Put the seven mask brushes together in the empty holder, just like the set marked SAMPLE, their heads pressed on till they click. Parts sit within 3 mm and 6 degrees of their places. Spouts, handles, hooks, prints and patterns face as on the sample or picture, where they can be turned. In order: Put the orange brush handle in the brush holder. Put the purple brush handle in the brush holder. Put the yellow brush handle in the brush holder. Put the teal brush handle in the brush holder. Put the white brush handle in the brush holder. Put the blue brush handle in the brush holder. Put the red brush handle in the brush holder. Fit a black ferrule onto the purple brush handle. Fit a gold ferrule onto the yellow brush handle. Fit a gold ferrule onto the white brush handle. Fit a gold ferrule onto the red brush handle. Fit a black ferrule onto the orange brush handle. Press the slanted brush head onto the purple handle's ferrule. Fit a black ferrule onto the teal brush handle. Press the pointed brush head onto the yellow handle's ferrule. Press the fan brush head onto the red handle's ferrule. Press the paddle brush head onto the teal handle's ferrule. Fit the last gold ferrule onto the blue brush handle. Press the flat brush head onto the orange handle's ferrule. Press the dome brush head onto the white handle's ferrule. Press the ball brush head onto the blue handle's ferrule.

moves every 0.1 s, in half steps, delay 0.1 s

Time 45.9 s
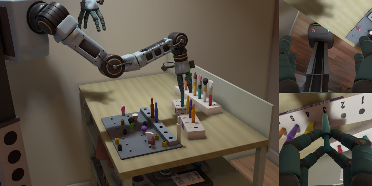C521 R547621581517598497515501599011t519488631i519515631m481506630r481494630e469581553 L440556634500600500579500438111t519566631i519434631m481434631r481566631e370512664

hold
hold
hold
hold
R498502500
R498506500
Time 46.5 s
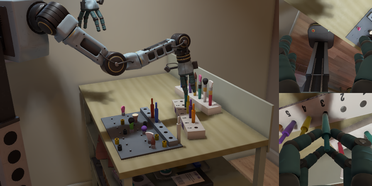C521 R550621581519598497517500599011t519488631i519515631m481506630r481494630e470580553 L440556633500600500579500438111t519566631i519434631m481434631r481566631e370512664

R496510500
R496510500
R496510500
R498510500
R498510500
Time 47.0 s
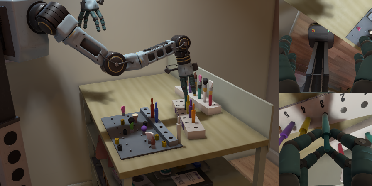C521 R550623581519598497517500599011t519488631i519515631m481506630r481494630e469580553 L440556633500600500579500438111t519566631i519434631m481434631r481566631e370512664

R498512500
R496512498
R496512498
R496512498
R496512498
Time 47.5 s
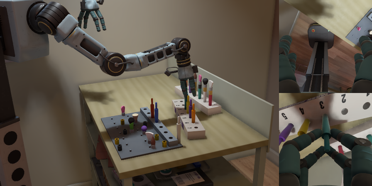C521 R550626581519598497517500599011t519488631i519515631m481506630r481494630e469580553 L440556633500600500579500438111t519566631i519434631m481434631r481566631e370512664

R496512498
R496512498
R496512498
R496514500
R498512500
